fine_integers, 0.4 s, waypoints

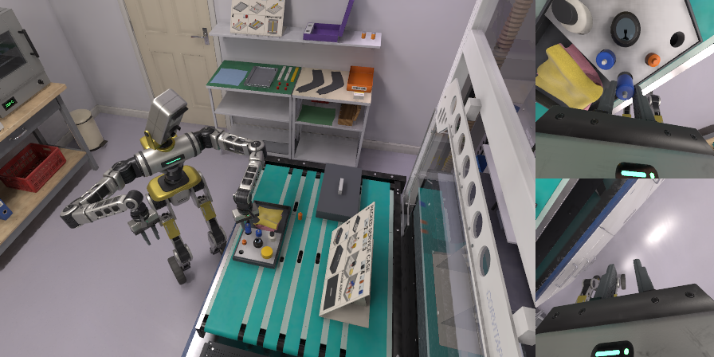R 426 -240 182, 26 0 -97, 17 -99 4, 31. L 524 156 78, 0 1 -100, -17 -98 -1, 29. Base. Camera 1404 -247 1370, -60 36 -71, 55 84 -4
42552,-23980,18227,30827,2653,4059,3113,52369,15597,7842,-31240,2753,16,2872,0,0,0

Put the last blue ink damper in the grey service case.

42558,-23979,18225,30827,2652,4058,3113,52340,15612,5372,-31240,2751,17,2471,-26,0,-1
